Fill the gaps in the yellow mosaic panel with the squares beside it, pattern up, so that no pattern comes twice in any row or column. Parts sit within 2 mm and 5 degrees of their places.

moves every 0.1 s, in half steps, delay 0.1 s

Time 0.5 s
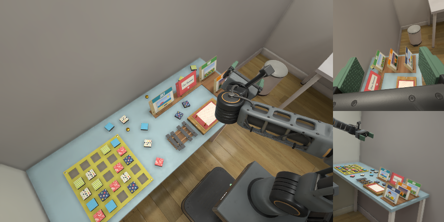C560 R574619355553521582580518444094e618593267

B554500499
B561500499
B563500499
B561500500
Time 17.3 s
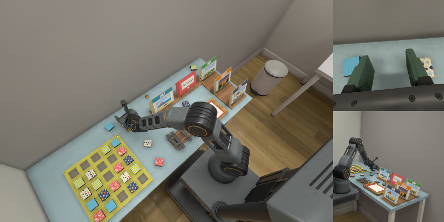C560 R448724366439556556568499574056e536638318

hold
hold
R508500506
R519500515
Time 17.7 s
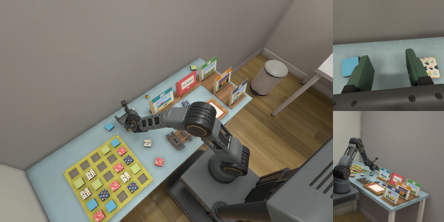C560 R448725367439556556568500574056e536638318

R533500533500502500500
R544500545
R547500545500502500500
R540500537500504500500
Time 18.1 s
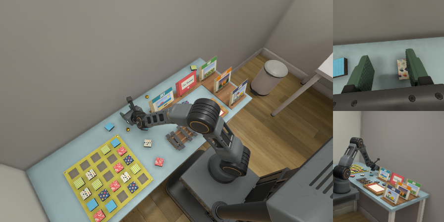C560 R455725374439556557568500573056e538636320

R524502522
R509500511
hold
hold
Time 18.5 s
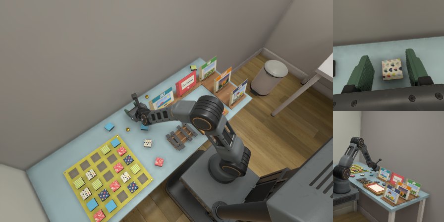C560 R460725378440556558569500572056e541635323

hold
R500510500
R502522501
R502528501
R500524500500500500477
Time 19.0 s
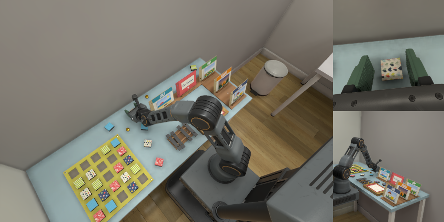C560 R460727378440556558569500572056e540636323

R500514500
R500508500
hold
hold
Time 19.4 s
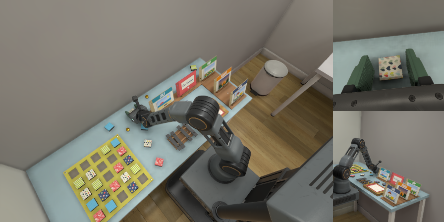C560 R460731378440556558569500572052e538638324

hold
hold
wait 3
R500490500
R501478498
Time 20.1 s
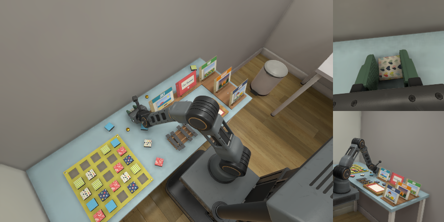C560 R460731378440556558569500572038e538638324

R499460494
R492448487
R481450467500502500500
R469460447
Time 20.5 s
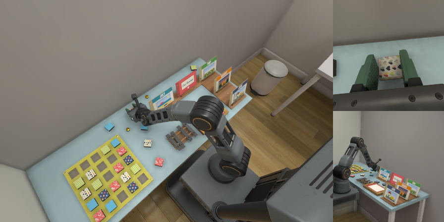C560 R459725377440556558569500572038e542635322

R456476426500502500500
R448486410
R445496404500502500500
R444500402
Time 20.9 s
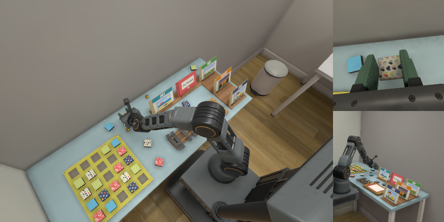C560 R451718362441556559570500571038e541633314

R445500404500502500500
R444500402500502500500
R444500402
R442500404499502502500
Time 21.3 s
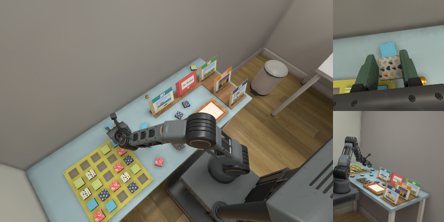C560 R439717342442556560572499570038e534637305

R444500405
R445502404500502500500
R449510411500502500500
R456518426
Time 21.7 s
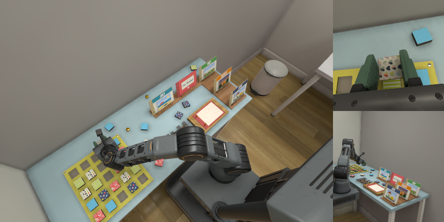C560 R427718322443556561573500569038e527644296

R471524451
R482528470
R492528487500500500500
R498524496
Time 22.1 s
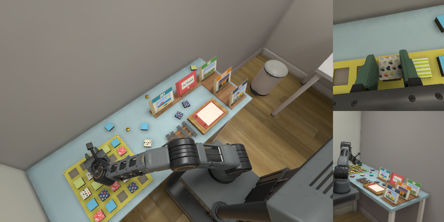C560 R420723310443556561573500568038e521652291

R502516501
R502510501
hold
hold
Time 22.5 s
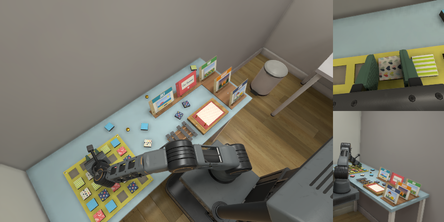C560 R420726310443556561573500568038e520654290

hold
R500506500500502500500
R502512501500504500500
R500514500
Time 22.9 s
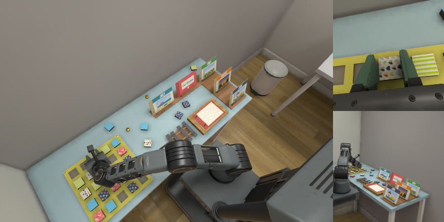C560 R420727310444556561574499568038e520655290

R500510500
R500508500
R500508500
hold
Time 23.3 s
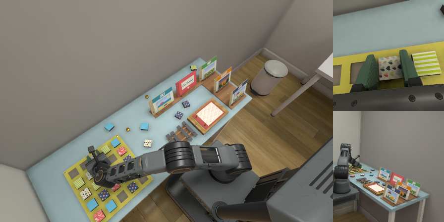C560 R420730310445556562574499567038e519656290

hold
hold
R500500500500500500510
hold
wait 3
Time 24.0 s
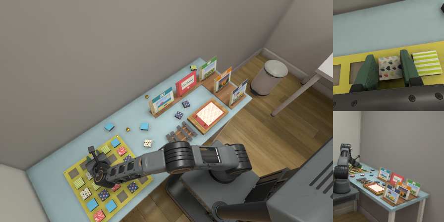C560 R420730310445556562574499567044e518657290

hold
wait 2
R500490500
R501480503500500500508
R502466511
